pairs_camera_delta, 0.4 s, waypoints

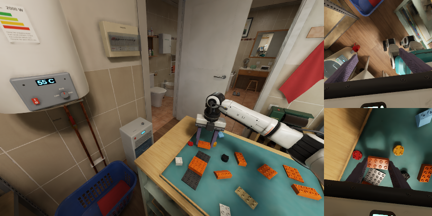R 232 193 592, 0 88 48, 95 15 -27, 62. L -330 172 52, 0 88 48, 94 -16 29, 128. Base. Head -20 29. Camera 500, 0 -88 -48

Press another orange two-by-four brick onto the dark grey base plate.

R: position x=-27 y=+7 z=-64 rotation rx=+0.1 ry=+14.1 rz=+7.6 grip=-13 | L: position x=+0 y=+0 z=+0 | base forward=+0 left=+0 turn_left=+0.0 | head pan=+0.1 tilt=+0.0
